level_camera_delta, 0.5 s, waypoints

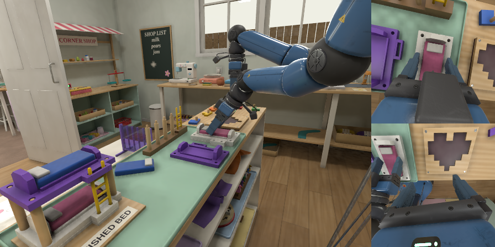R 207 158 893, -1 100 0, 33 0 94, 94. L 100 278 766, -49 83 27, 49 0 87, 67. Camera 329, -1 32 95, 100 5 0

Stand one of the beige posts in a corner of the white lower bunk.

R500500500 L505485497500500500500
